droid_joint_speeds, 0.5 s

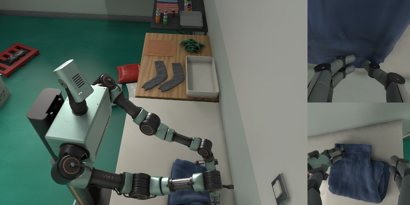R joints 55 -8 61 10 -100 97, 700 -104 214, 23 27 -93, 6 -96 -27, 125, tips 0 -72 146, 12 70 146, -12 70 147. L joints 51 -14 35 -3 -62 -82, 734 47 51, 40 -18 -90, 7 98 -16, 13, tips 0 16 145, 12 -15 147, -12 -15 147. Torso joints 711. Base. Camera 465 -596 1336, -10 66 -74, 99 16 1

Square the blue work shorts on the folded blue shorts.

[0.00, 0.00, -0.01, 0.00, 0.00, 0.00, 0.01, 0.000, 0.000, 0.000, 0.000, 0.000, 0.000, 0.000, 0.000, 0.000, 0.01, 0.00, -0.05, 0.00, 0.04, 0.00, 0.88, 0.000, 0.003, 0.001, 0.000, 0.000, 0.000, 0.000, 0.000, 0.000, 0.000, 0.000, 0.000, 0.000]
